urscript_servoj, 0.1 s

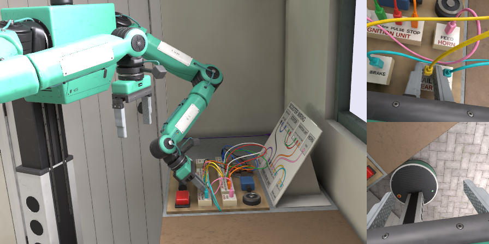R joints 76 57 -73 127 -93 99 -112, 456 -245 375, 0 0 -100, 1 -100 0, 110. L joints 58 24 -116 105 15 -90 131, 476 123 44, 58 28 -76, 43 -90 0, 18. Torso joints 881. Base. Camera 1026 -1109 671, -43 86 -27, 90 43 -5
servoj([1.3351, 0.9986, -1.2748, 2.2106, -1.6145, 1.7247, -1.9610]) # right
rq_move(0) # right
servoj([1.0111, 0.4176, -2.0231, 1.8296, 0.2550, -1.5685, 2.2787]) # left
rq_move(214) # left
set_torso([0.881])
set_base([0.000, 0.000, 0.0000])

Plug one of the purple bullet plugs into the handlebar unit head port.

servoj([1.0134, 0.4189, -2.0193, 1.8512, 0.2542, -1.5908, 2.2798]) # left
set_base([0.000, 0.000, 0.0003])
